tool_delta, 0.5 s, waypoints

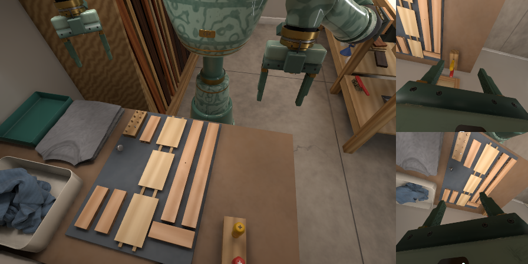R -326 348 542, 9 97 -24, 93 0 37, 80. L 184 345 355, -6 96 -26, 98 0 -22, 80. Base. Camera 1569, -3 80 60, 100 3 0

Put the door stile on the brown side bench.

R531500617500500500500 L532500618
